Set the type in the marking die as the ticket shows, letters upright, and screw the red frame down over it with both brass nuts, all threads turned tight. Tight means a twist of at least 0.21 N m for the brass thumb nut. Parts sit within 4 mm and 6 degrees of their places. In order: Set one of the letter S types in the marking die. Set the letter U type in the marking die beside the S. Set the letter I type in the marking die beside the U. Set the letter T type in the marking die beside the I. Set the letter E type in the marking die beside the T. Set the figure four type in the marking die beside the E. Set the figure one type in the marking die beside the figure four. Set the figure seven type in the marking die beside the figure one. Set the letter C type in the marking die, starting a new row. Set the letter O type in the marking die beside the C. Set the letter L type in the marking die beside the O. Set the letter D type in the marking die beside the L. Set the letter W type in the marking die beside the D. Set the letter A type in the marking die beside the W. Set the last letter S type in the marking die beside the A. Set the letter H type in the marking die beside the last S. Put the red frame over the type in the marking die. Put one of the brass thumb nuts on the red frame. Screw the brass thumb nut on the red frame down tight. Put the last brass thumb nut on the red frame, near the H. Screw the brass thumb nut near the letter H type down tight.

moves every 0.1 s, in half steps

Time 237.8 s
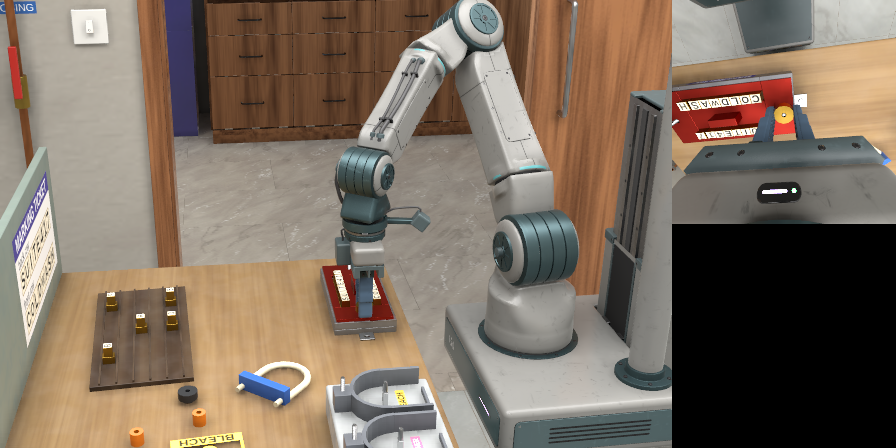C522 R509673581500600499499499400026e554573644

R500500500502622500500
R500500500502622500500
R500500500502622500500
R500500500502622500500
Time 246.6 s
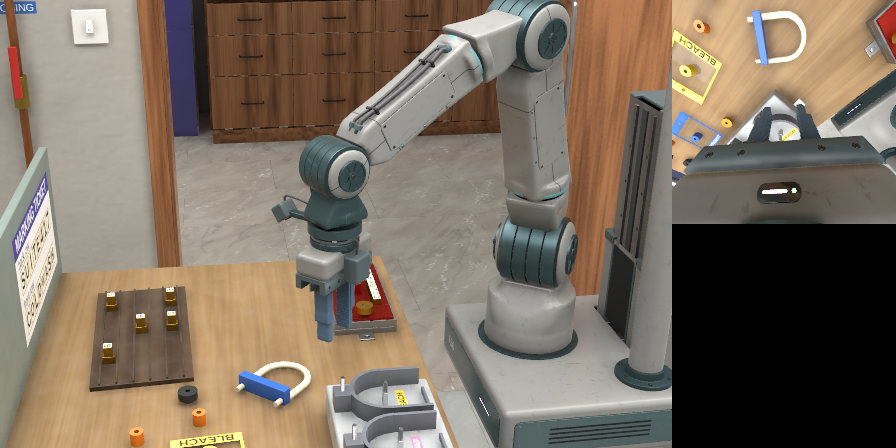C522 R497652523500600500548500587035e563560574

R471502371498414500500e462534411
R473502375500416500500
R475512383500424500500
R478524397498436500500
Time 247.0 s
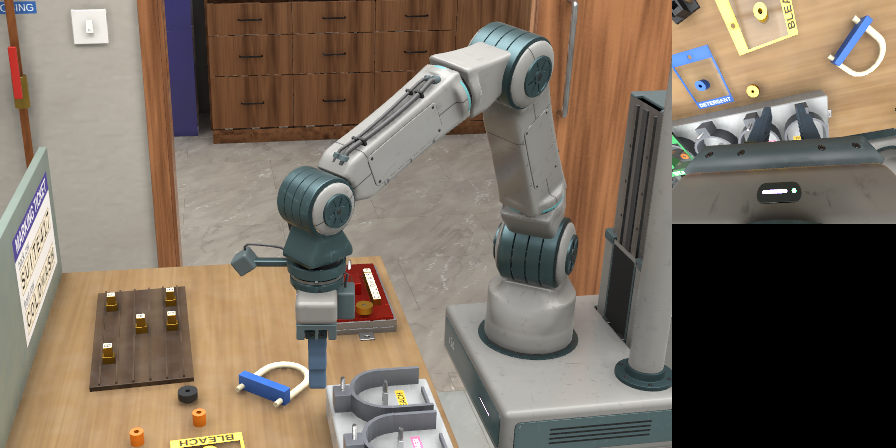C522 R492653500500600501499499600035e554568556

R482538424498458500500
R487550444498478502500
R491556462500492502500
R493556472
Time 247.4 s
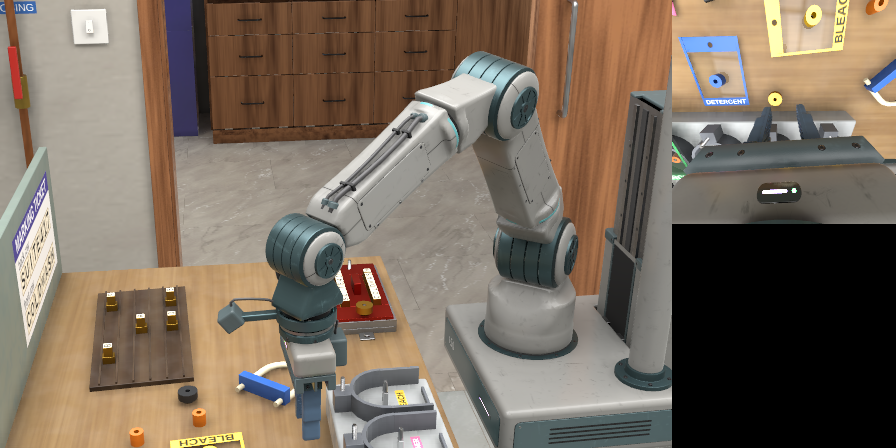C522 R489664486500600501478499598035e548576546

R495550476
R496540480498500500500
R498524488
hold
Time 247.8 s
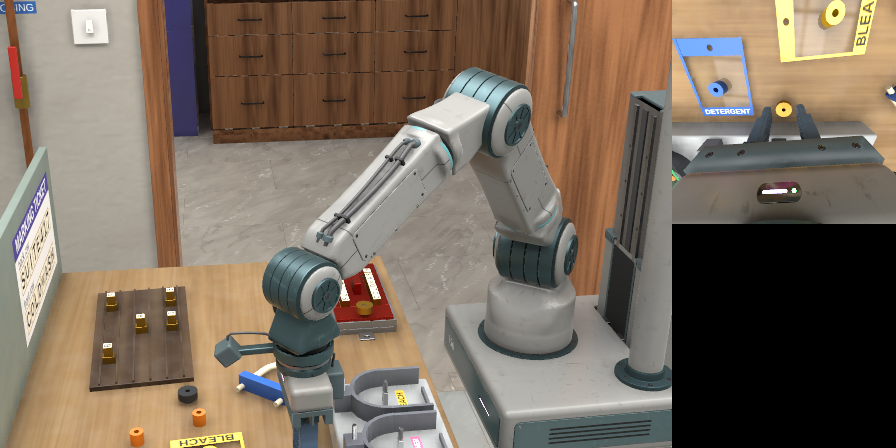C522 R489671483500600500478500598035e546580542

R500500502
hold
hold
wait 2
R506512502500500500507
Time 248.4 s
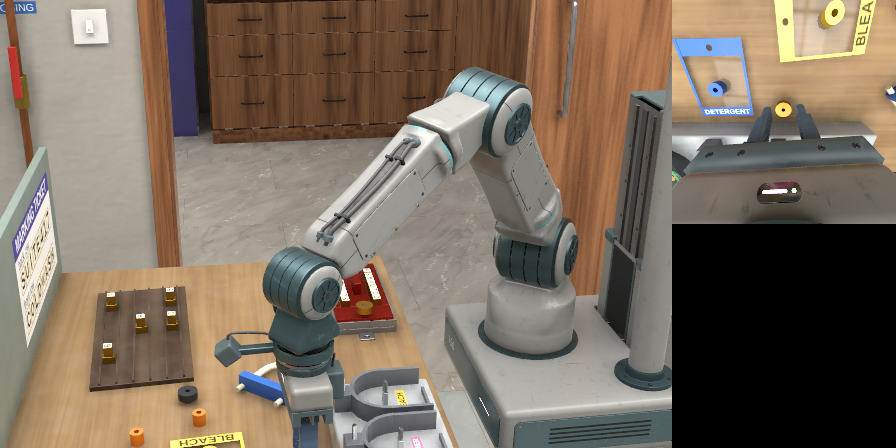C522 R489671483500600500479500598035e546580542

R514526502
R514534502
R510532502
R504528500
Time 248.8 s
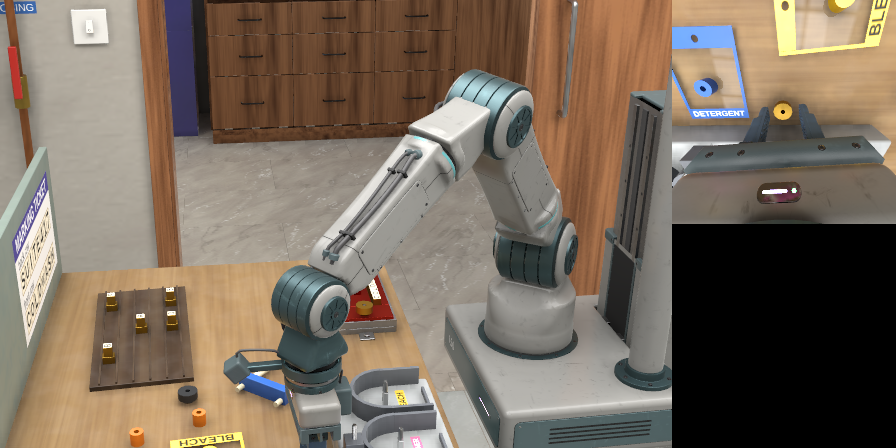C522 R491677483500600500479500598042e546580541

R502524500
R500516500
hold
hold
hold
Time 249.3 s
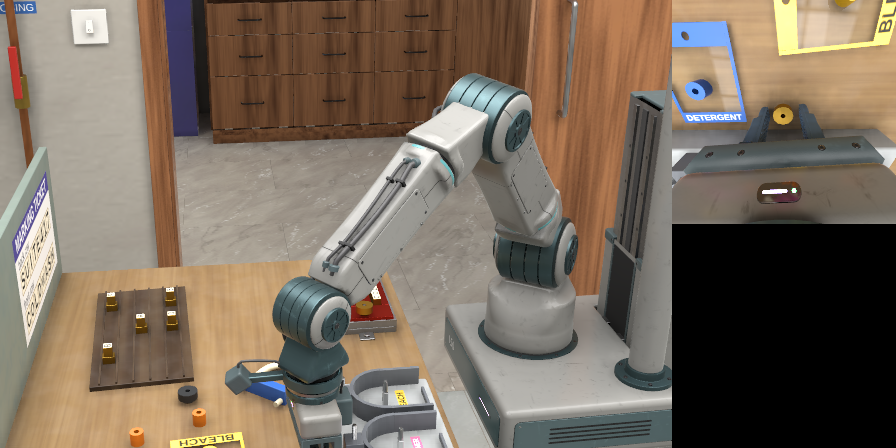C522 R491680483500600500478500598042e545581540

R500498500500500500460
R500498500500500500460
R500500500500500500468
hold
R498488500
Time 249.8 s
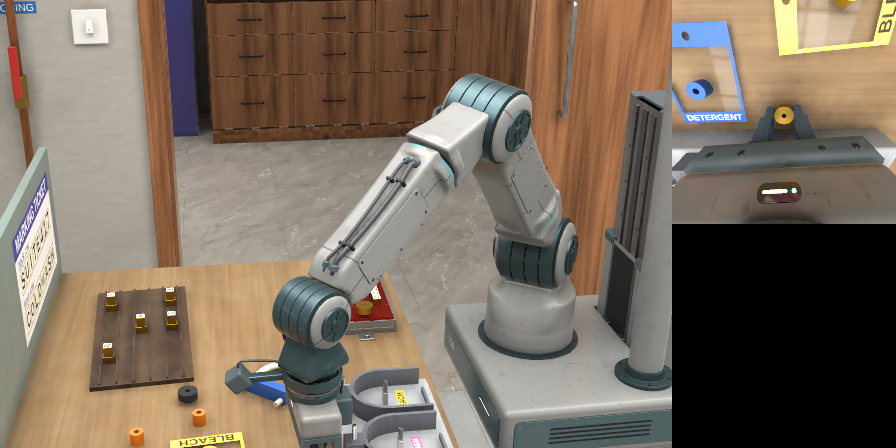C522 R491680483500600500479500598027e545581540

R494466500
R490444516500492500500
R485434544500476500500
R482442578500456500500
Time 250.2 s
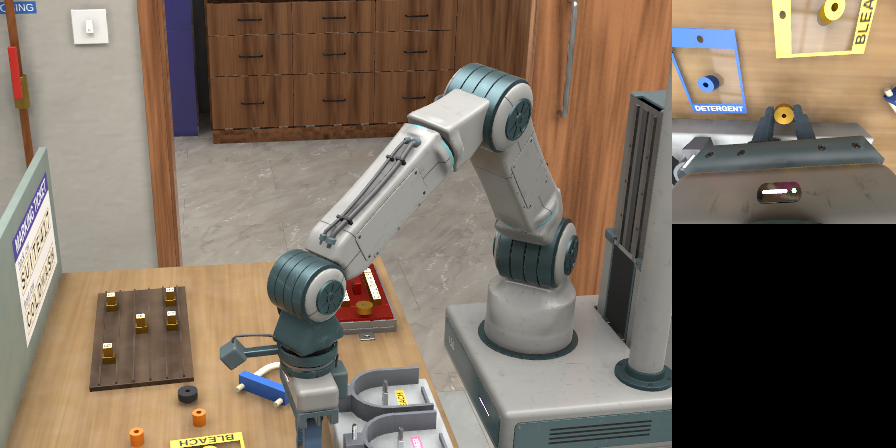C522 R489671487500600500471500596027e546578545

R482464608500438498500
R483484626500426498500
R483490632500422500500e508460576
R489490632502422500500
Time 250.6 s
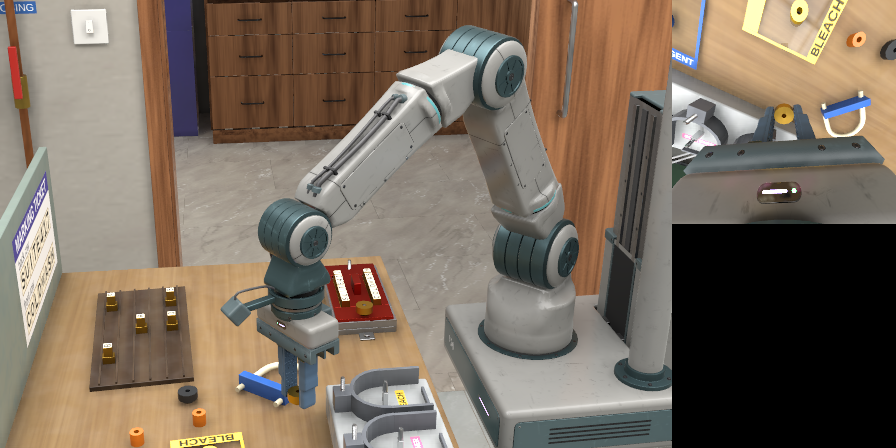C522 R485666511500600499430501571027e547568561

R495490632502422500500
R503492632502422500500
R511492632500424498500
R517494630500424498500
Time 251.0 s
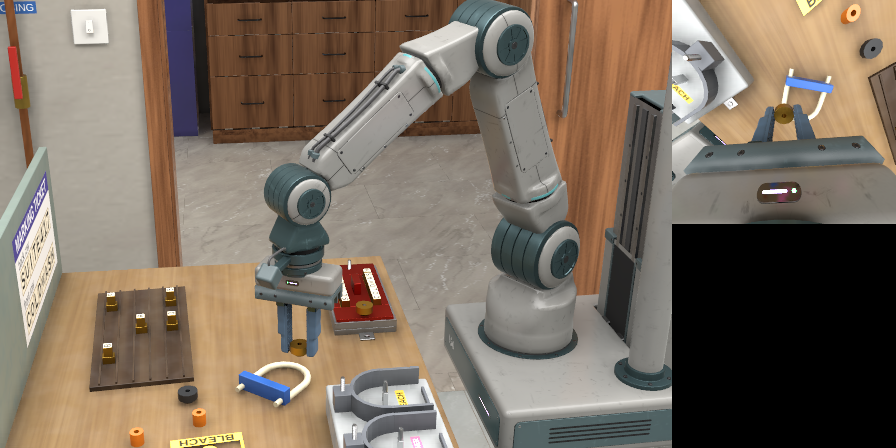C522 R485664538500600500403500524027e552562576

R523494631500424500500
R527494631500424500500
R529494629500424500500
R529496629502424500500
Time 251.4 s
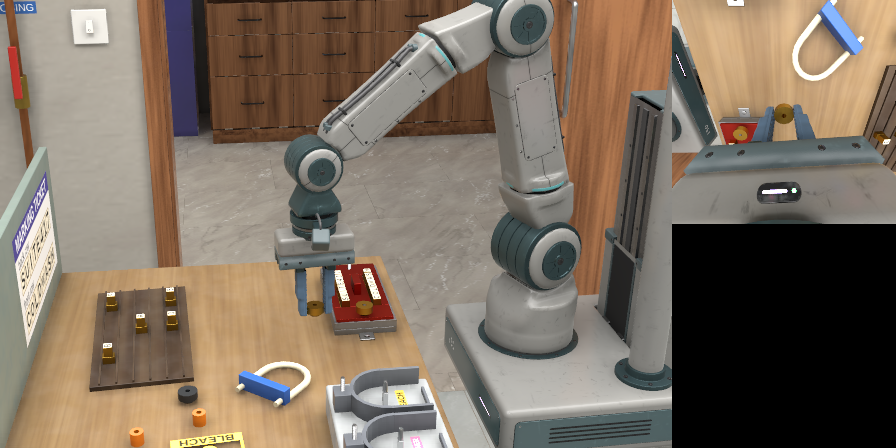C522 R490663565500600499404500471027e561558588

R529496629502424500500
R529494629502424500500
R527494631500424500500
R529496631500424498500
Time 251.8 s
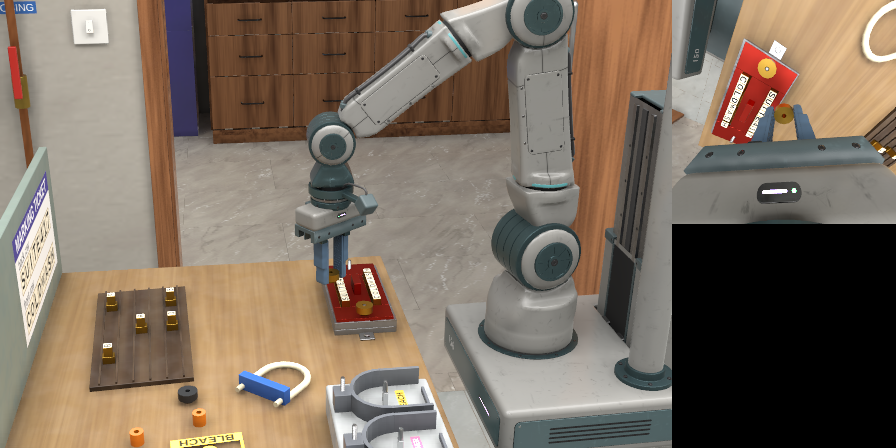C522 R496662591500600499432499426027e571556595

R529496629500424498500
R524496603502438500500
R513496562502462502500e514500520
R505500528502482500500e507502524
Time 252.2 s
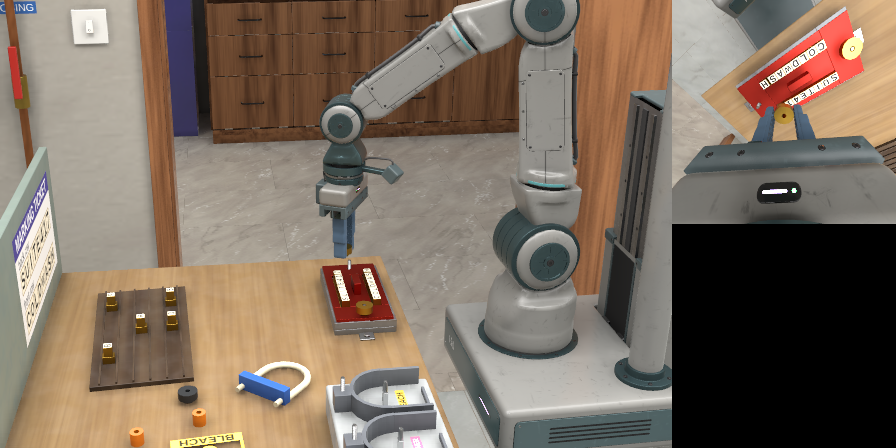C522 R501661612500600500467500406027e574556599

R502502514502488500500e505502530
R504500518502490500500e511502536
R506500518500492500500e511504544
R504504516500492500500e507506546
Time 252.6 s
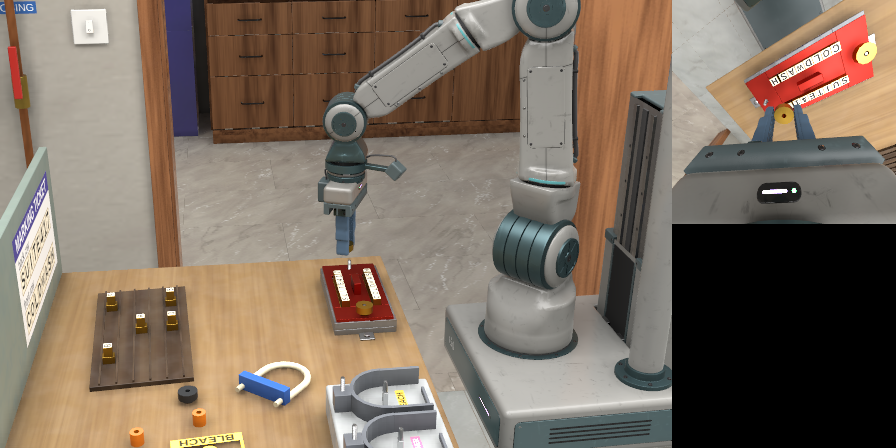C522 R502662615500600500474500403027e576557606

R504506514500492500500e503504536
R504504514500492500500e503504524
R506502514500492500500e504504520
R504502516500490500500e505504524
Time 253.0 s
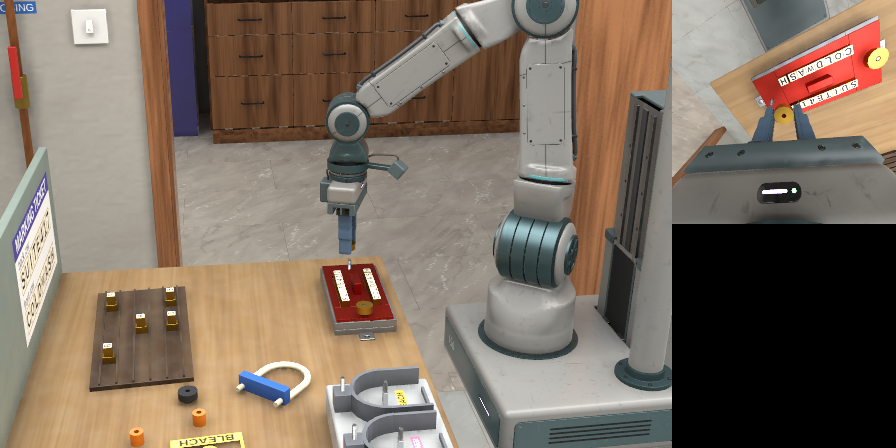C522 R502663618500600500480500402027e577558612

R504502514500490500500e507506530
R504504514500490500500e507508534
R510514516500490500500e505510536
R514526518500490500500e501510538
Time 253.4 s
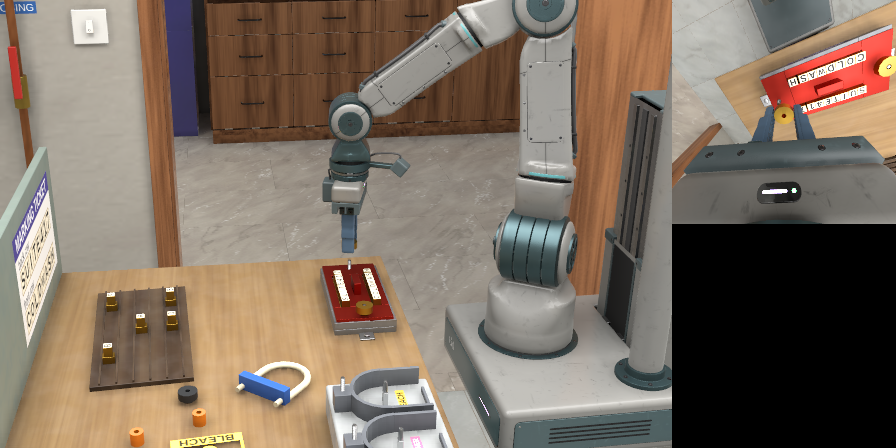C522 R504664621500600500487500401027e578559619

R510524514e499508528
R504510506
hold
hold
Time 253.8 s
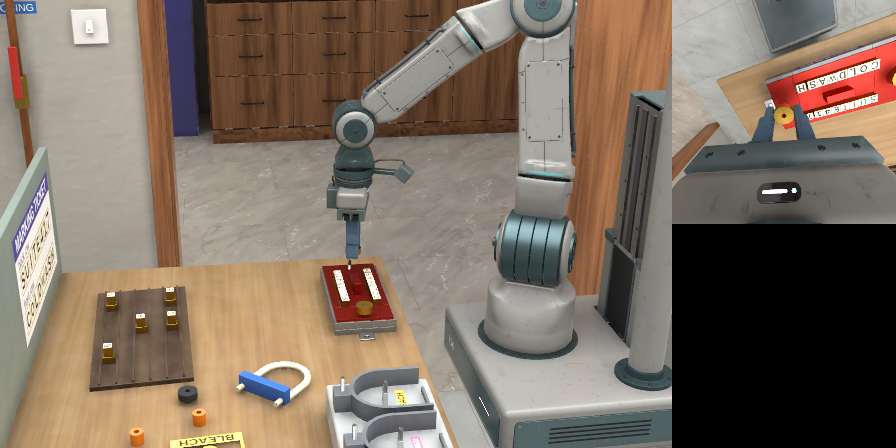C522 R505667623500600500490500400027e579560622

hold
hold
hold
R496502500500468500500e506526574
R492506500500438498500e509564652
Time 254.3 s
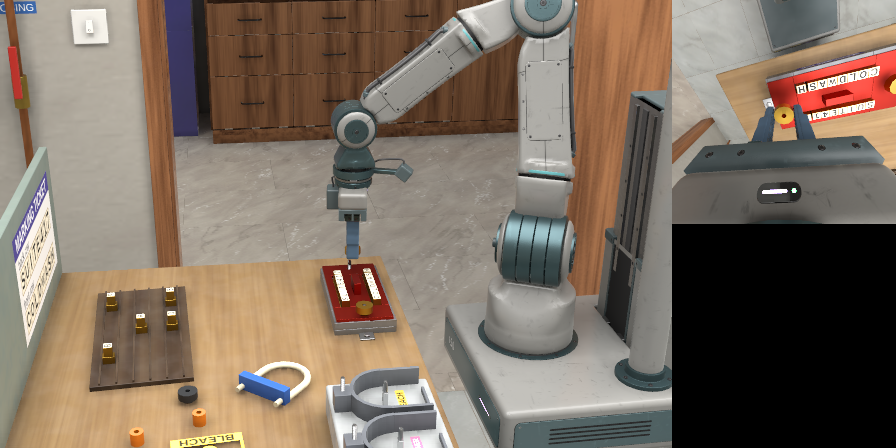C522 R504667623500600500504500400027e579562627

R492510504498428500500e500596684
R492512502500438500500e488608666
R496514498500462500500e484584610
R498516500e485548554
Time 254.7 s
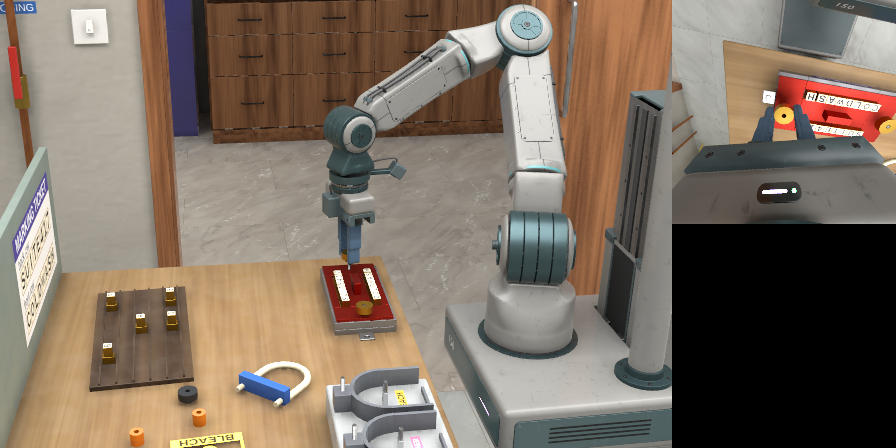C522 R503670623500600499539499408027e578581659

Re494516518
hold
R500500500
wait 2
R500508500e496510508
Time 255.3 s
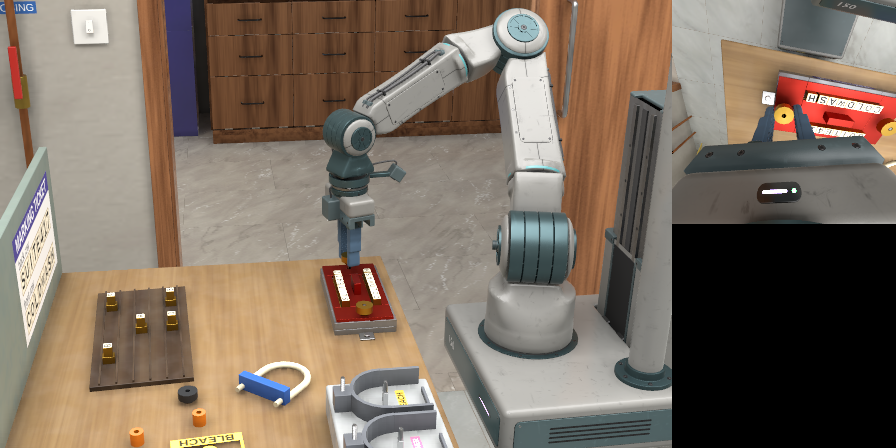C522 R503671623500600500539500408027e577583661

R500514500e494516516
R500512502e494514514
Re498504506
hold
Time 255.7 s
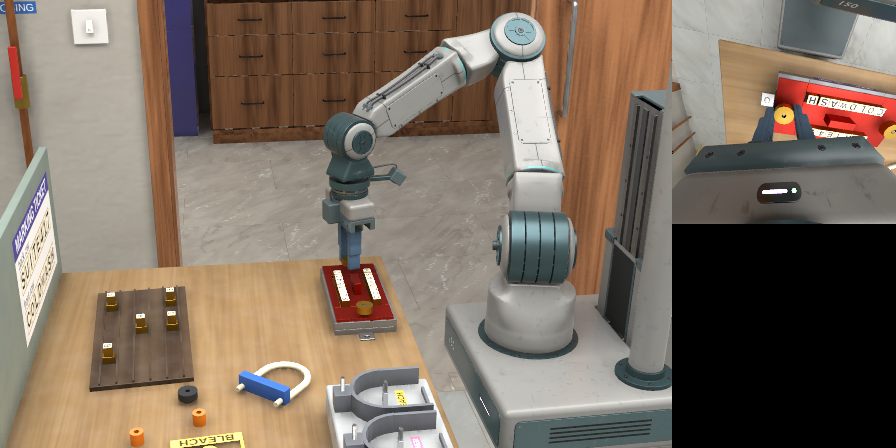C522 R503672623500600500539499408027e576585664

hold
R500502502502550500500
R500502502502600500500
R498502500502626500500
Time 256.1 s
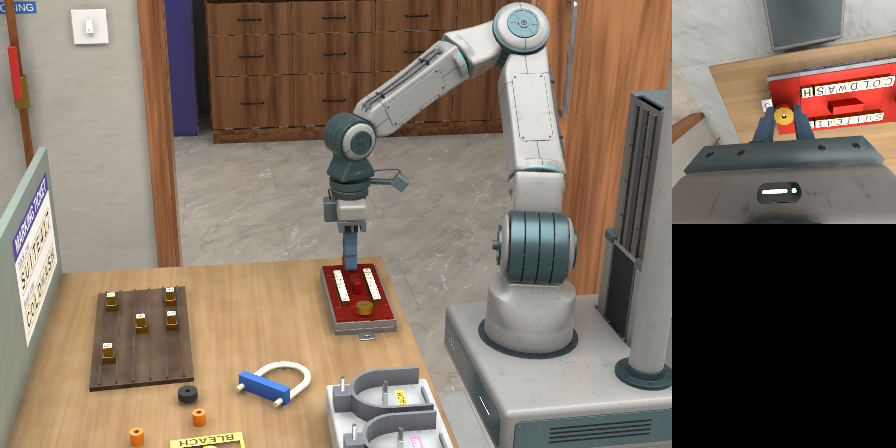C522 R503673623500600500496500400026e576580658

R498502502502626502500
R498502502502626502500
R498502502502628500500e490442396
R498500502502628500500
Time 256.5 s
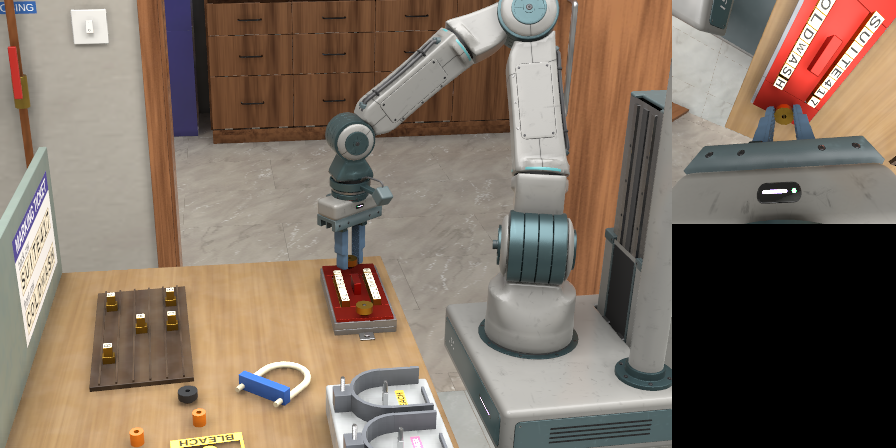C522 R503673623500600499420500440026e576567640

R498500504502628500500
R498500504502628500500
R498500504502628500500e474470399
R498500504502628500500
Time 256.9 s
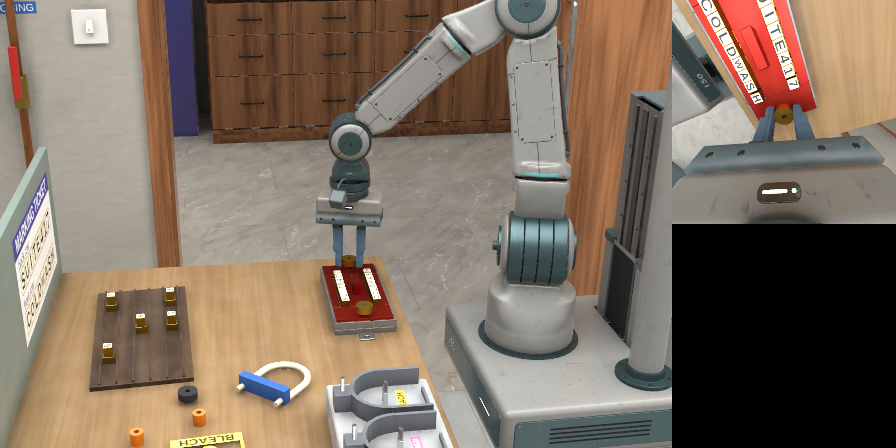C522 R503673623500600499403500526026e572560620

R500500504502626500500
R500500504502626500500
R500500504502628500500
R500500504502628500500e489498474
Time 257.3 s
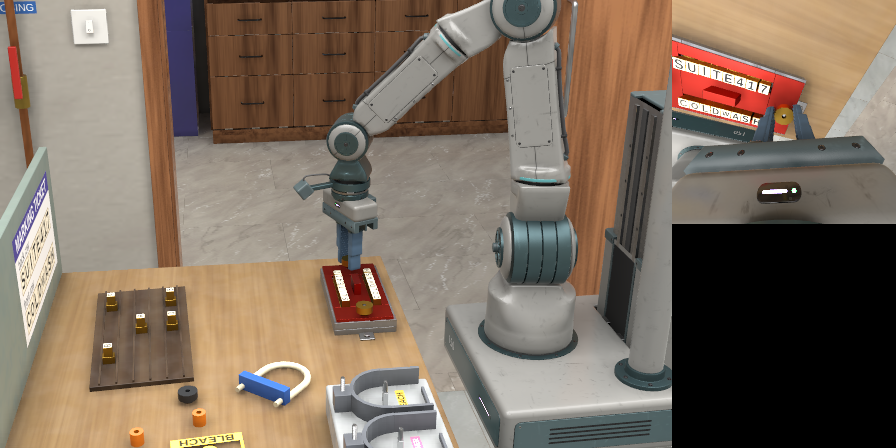C522 R503673623499600499460500592026e569558609

R500500504500628500500
R500500502500626500500
R500500502500626500500
R500500502500628500500
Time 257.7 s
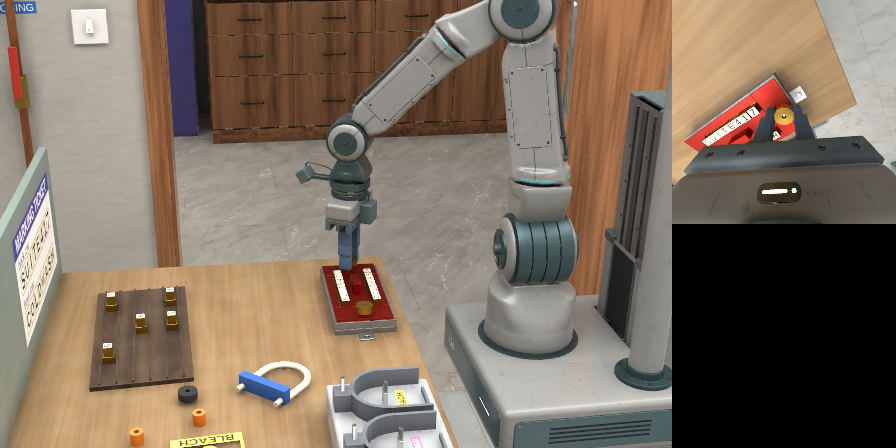C522 R503673623499600500547501589026e568557606

R500500502500628500500e494500490
R500500502500626500500
R500500502500626500500
R500500502500628500500
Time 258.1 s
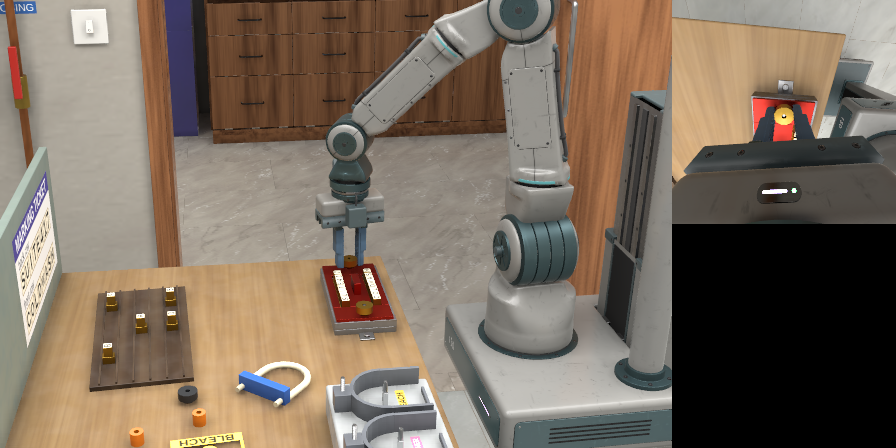C522 R503673623500600500598500519026e568557605

R500500502500628500500
R500500502500626500500
R498500502500626500500
R498500502500628500500
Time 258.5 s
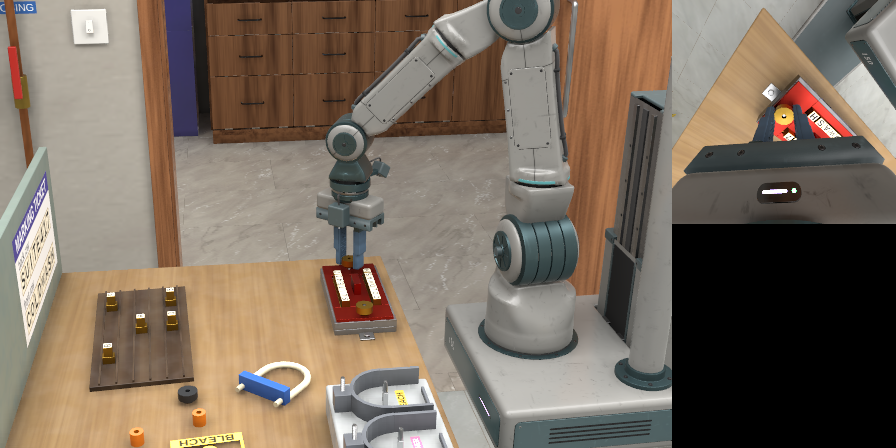C522 R503673623500600500576500435026e568557605

R498500502500620502500
R498500502500578502500
hold
hold
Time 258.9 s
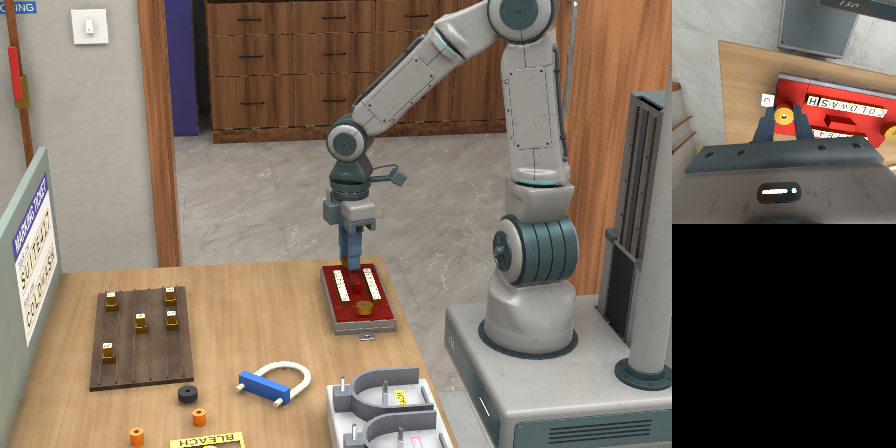C522 R503673623500600500539500408026e568557605

hold
R498500502500500500510
hold
hold
hold
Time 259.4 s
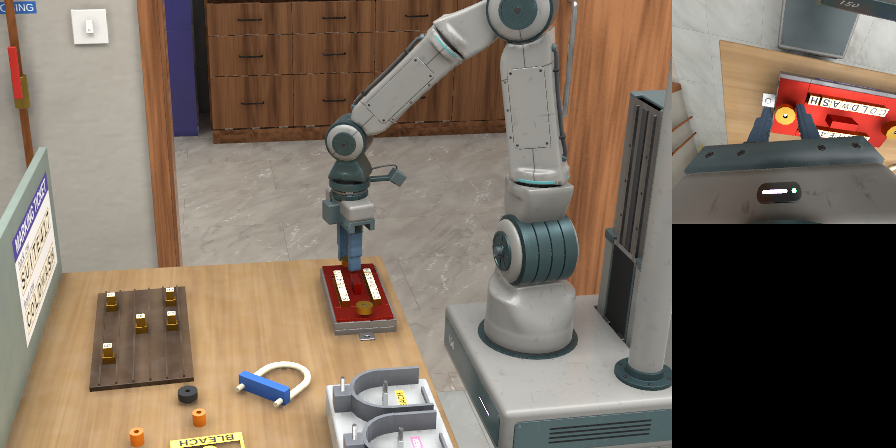C522 R503673624500600500539500408036e568557605

R500498500500472500500
R500498500500424500500
R500498498500388500500
R502498498500376500500
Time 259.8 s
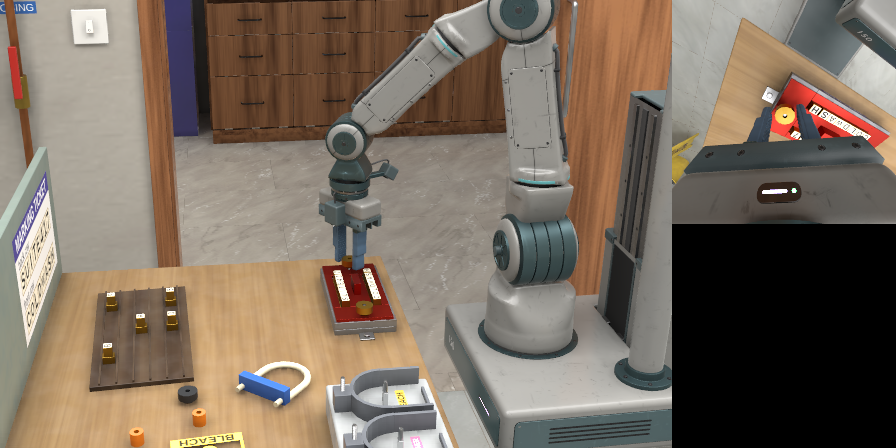C522 R503673623500600500575500434036e568557605

R500498500500374500500e502500498
R500500500500374500500
R500500500500372500500
R500500500500372498500
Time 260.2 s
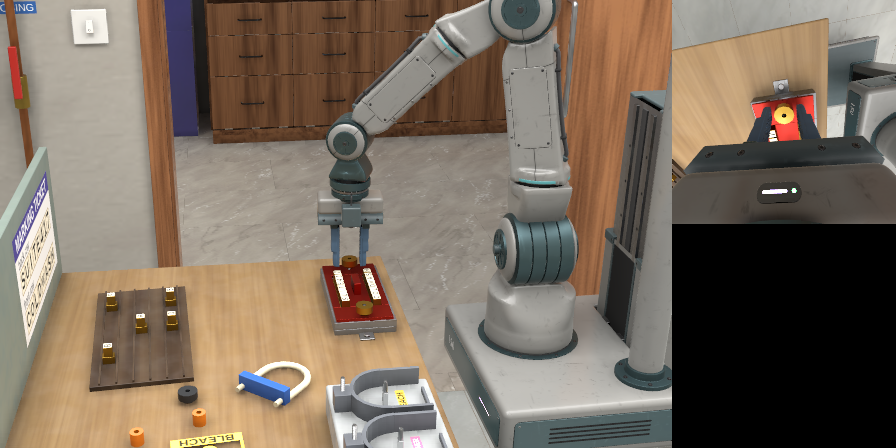C522 R503673623500600500599500517036e569557605

R500500500500372498500e502502512
R500500500500374500500
R500500500500374500500
R500500500500374500500
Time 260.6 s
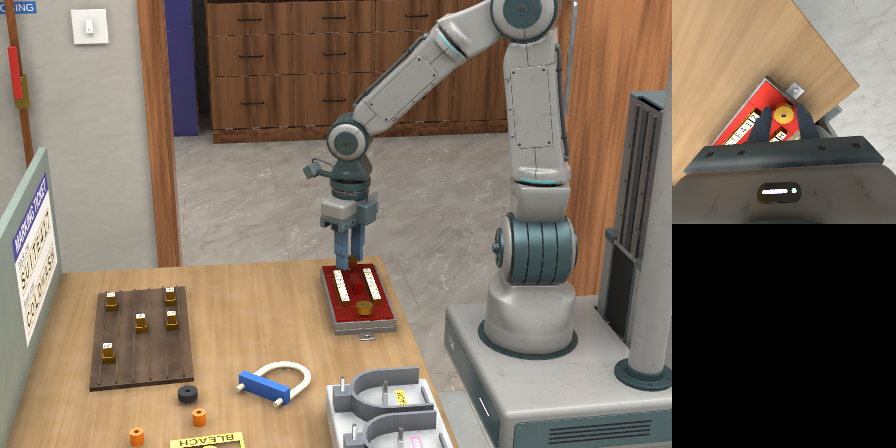C522 R503673623500600500548500588036e569558608

R500502502500374498500
R500500500500374498500e515510562
R500500500500374500500
R500500500498374500500
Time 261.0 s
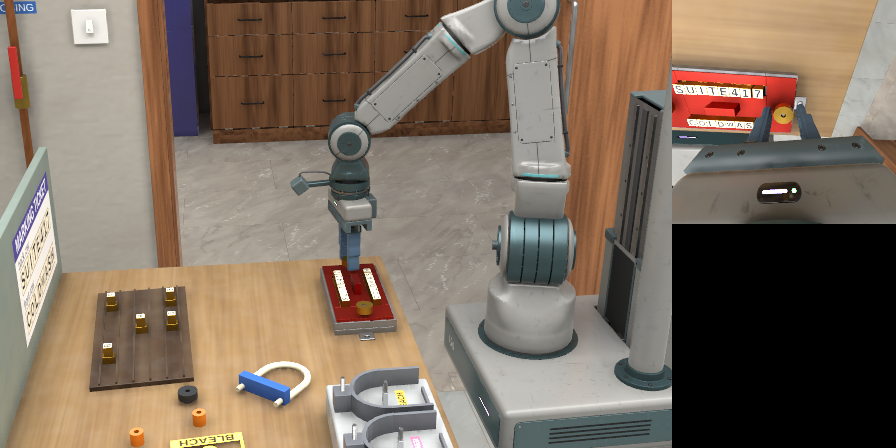C522 R503673623500600500461500592036e573560621

R500502500500374500500
R498500500500374500500
R500500500500374500500
R500500500500374498500
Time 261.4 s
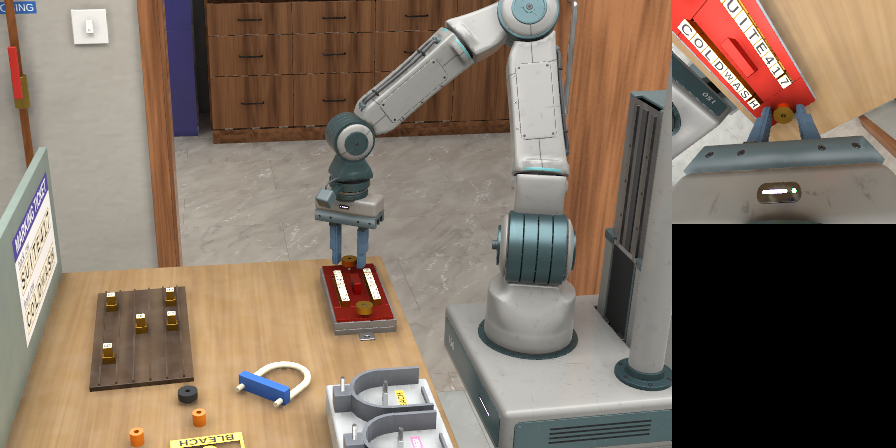C522 R503673623500600500404500527036e576568642

R500502500500374498500
R498500498500374500500
R500500500498374500500
R500500500500374500500
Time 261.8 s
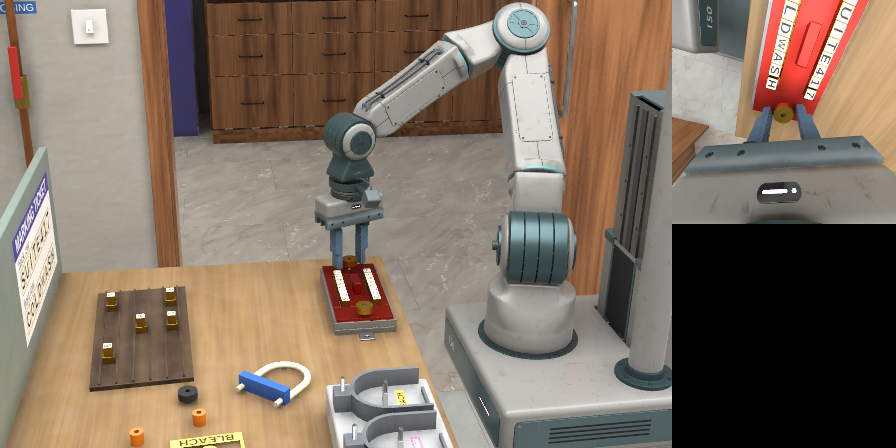C522 R503673624500600500419500442036e576582660

R500502500500374500500
R500502498500374500500
R500500500500374498500
R498500500500374498500e479576552
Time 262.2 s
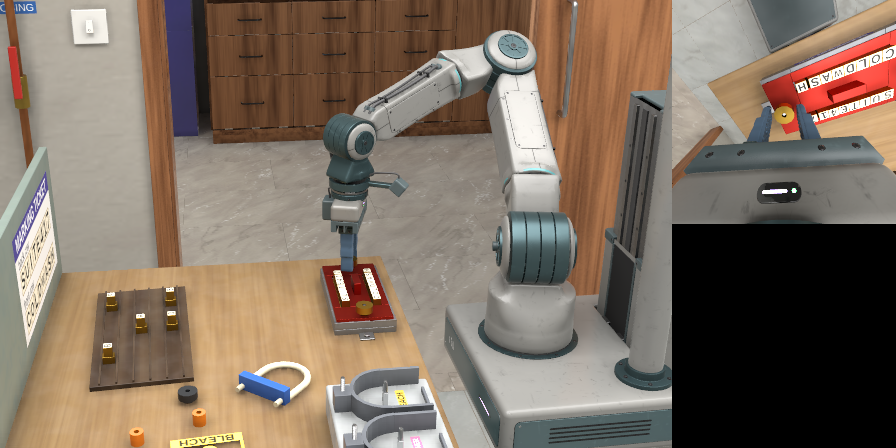C522 R503673624500600500495500400036e574596673

R500500500500400500500
R500500500500448500500
R500500498500486500500
R500500498
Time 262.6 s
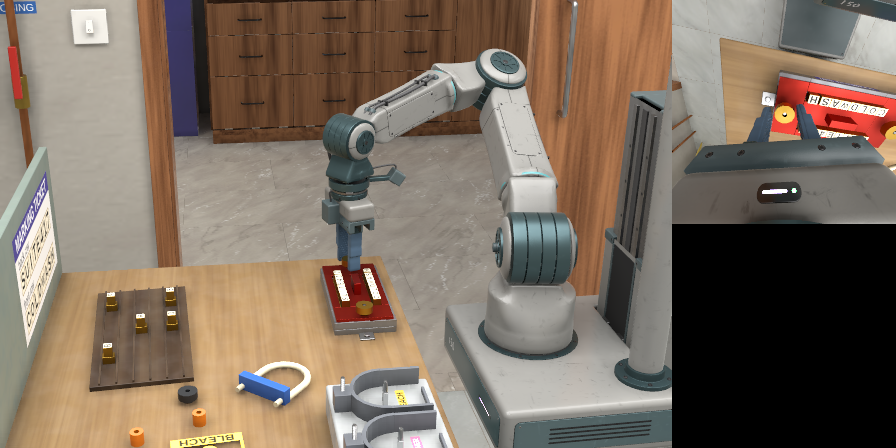C522 R503673624500600500540500408036e572604678

hold
R502500500500500500465
R500500500
hold
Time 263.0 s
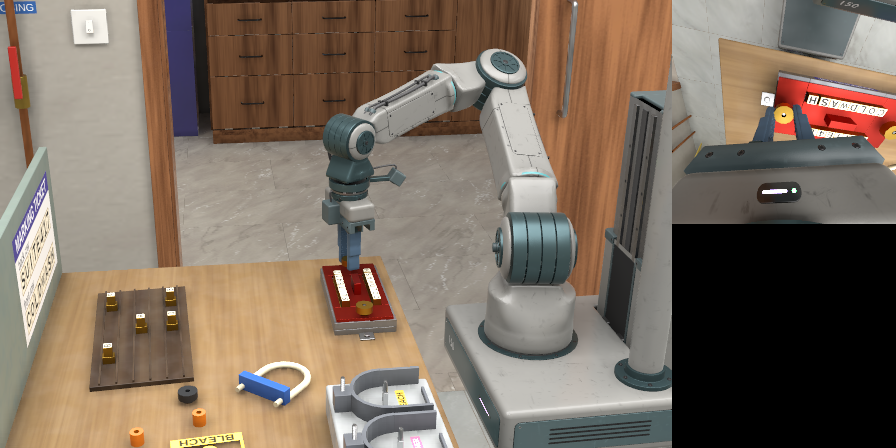C522 R503673623500600500540500408026e572604678

hold
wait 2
R500500502500550500500
R500500502500600500500e515444466
R500500502500626500500
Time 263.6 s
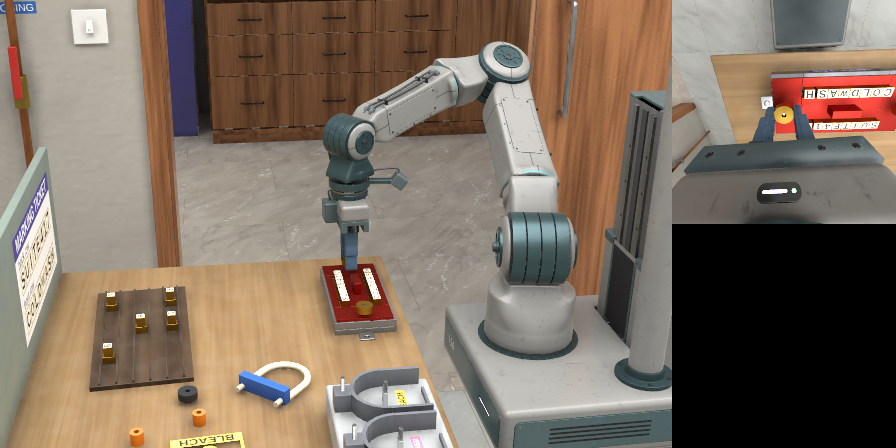C522 R503673623500600500519500402026e573599675

R500500500500628500500
R500500500502628500500
R500500500502628500500
R500500500502626500500e508430426
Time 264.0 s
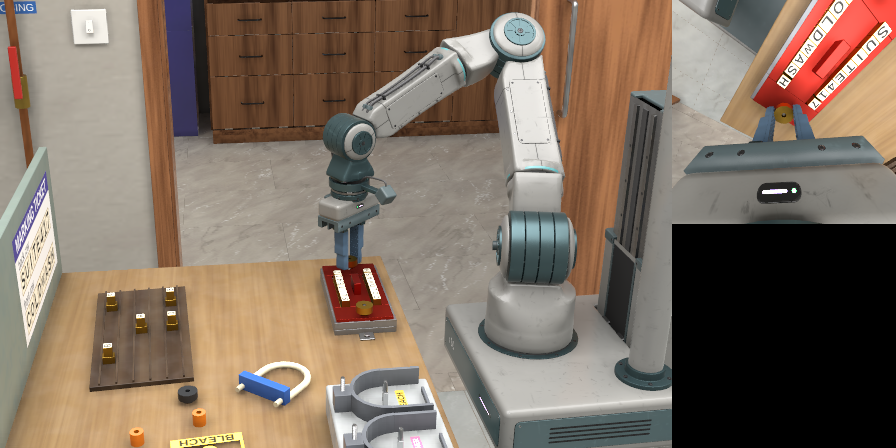C522 R503673623500600499426499432026e576583662

R500500500502626500500
R500500500502626500500
R500500500502628500500
R500500500500626500500
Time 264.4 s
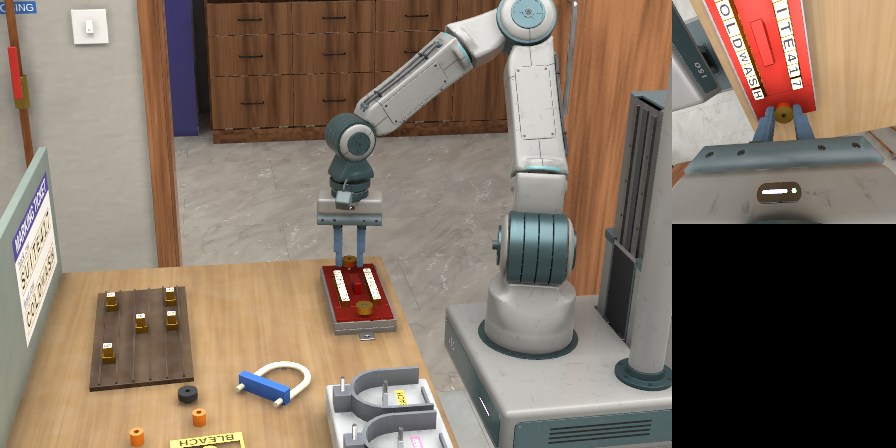C522 R503673623500600500401500515026e577570644

R500500500500626500500
R500500500502626500500
R498500500502626500500
R498500500502626500500
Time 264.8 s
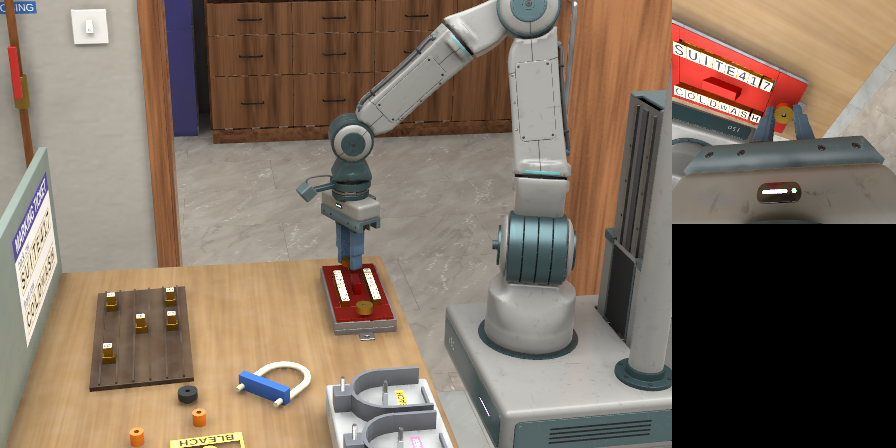C522 R503673623500600500450500587026e573561624

R498498500500626500500
R498498502500626500500
R498498502502626500500
R498498502502626500500
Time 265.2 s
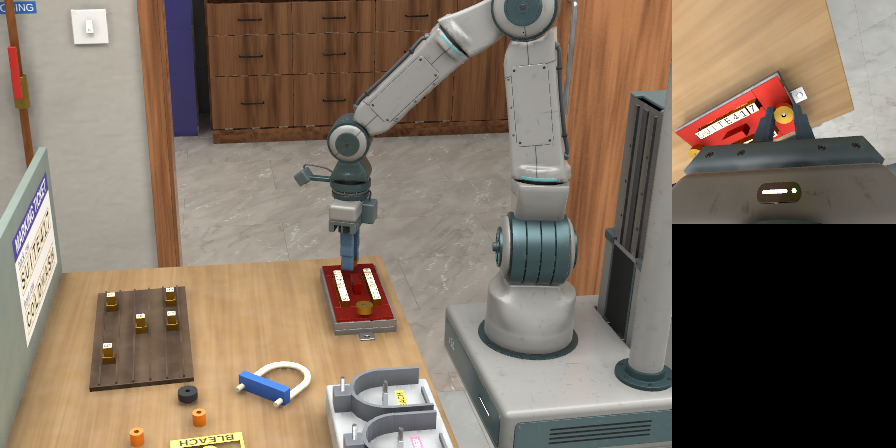C522 R503673623500600500526500596026e570558610

R498498502500626500500
R498498502500626500500
R500498502502626500500
R500498504502626500500
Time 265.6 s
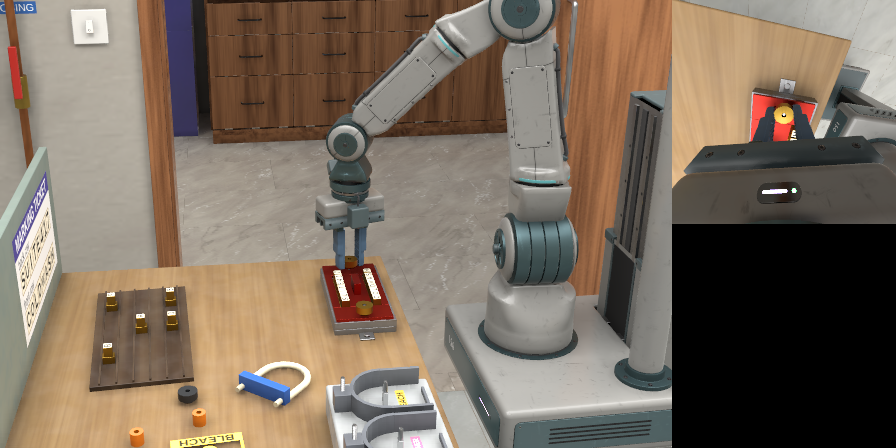C522 R503673623500600500592500539026e569558607

R500498504500626500500
R500498504500626500500
R500498504500626500500
R502498504502626500500e496498484
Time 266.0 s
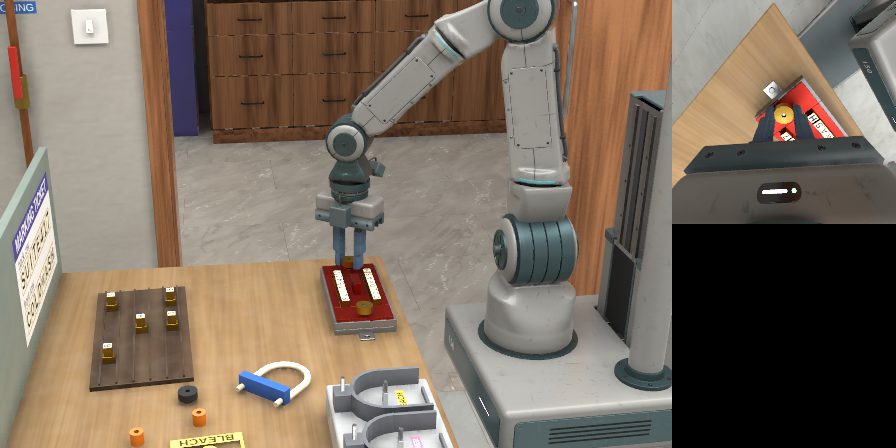C522 R503673623500600499582500443026e568557606

R502498502502616500500
R502498502502576500500
hold
hold
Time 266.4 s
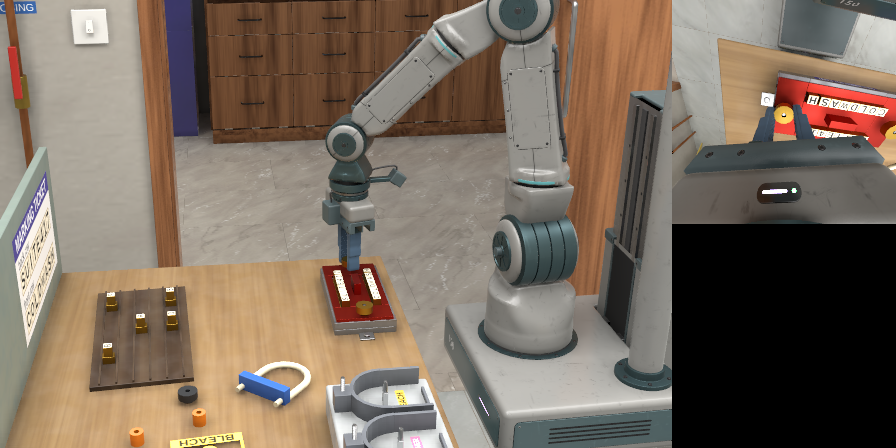C522 R503673623500600500539500408026e568557604

hold
R502498502500498500510
hold
hold
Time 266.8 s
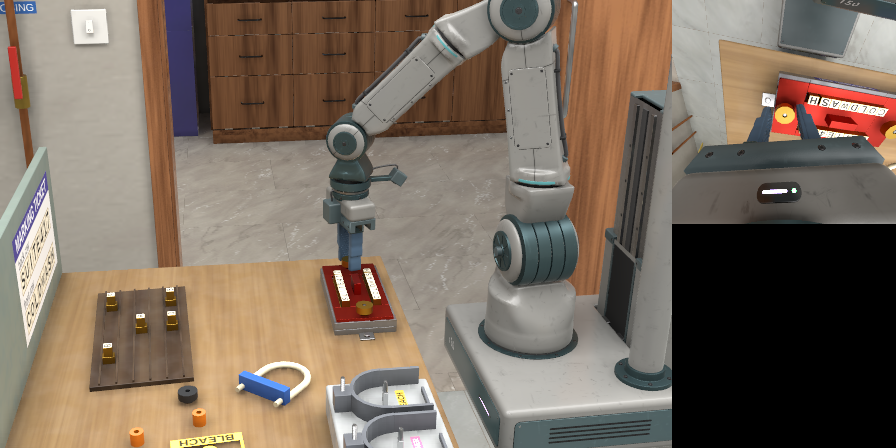C522 R503673623499600500539500408036e568557604

hold
R502500500500472498500
R500500500500426498500
R500500500500388500500
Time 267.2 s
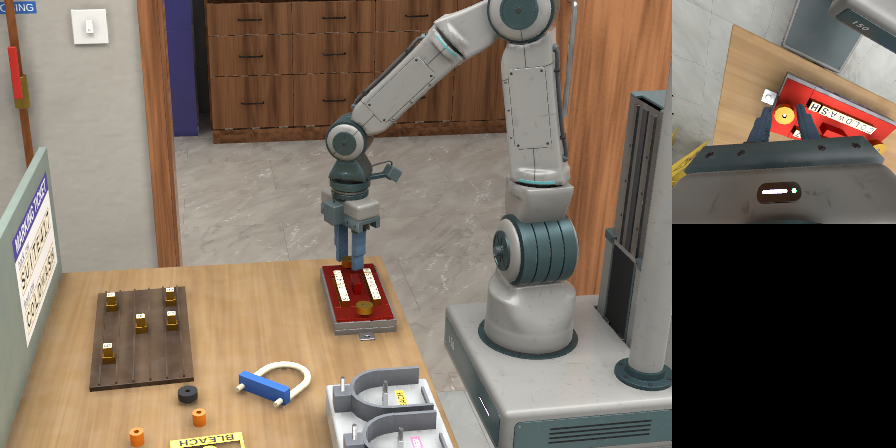C522 R503673623500600500567500426036e568557605

R500500500500376500500
R500500500500374500500e500500498
R500500500500374500500
R498500500500372500500
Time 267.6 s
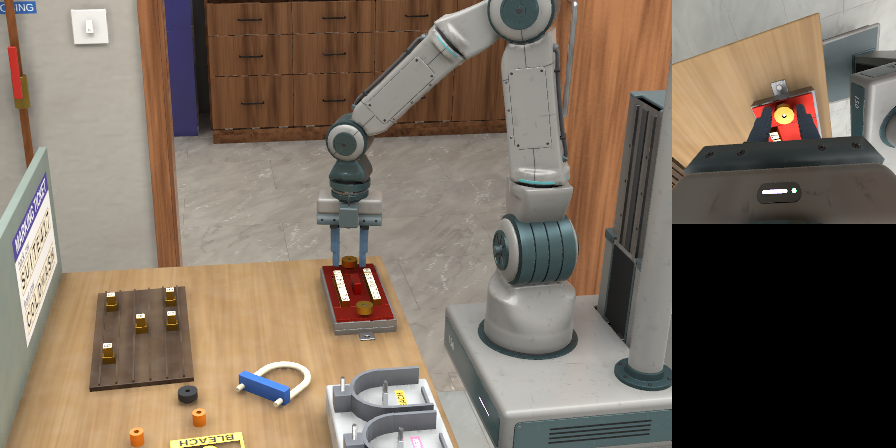C522 R503673623500600500600500506036e568557605

R500500500500372500500
R500500500500372498500
R500500500500374498500e504500512
R500500500500374500500
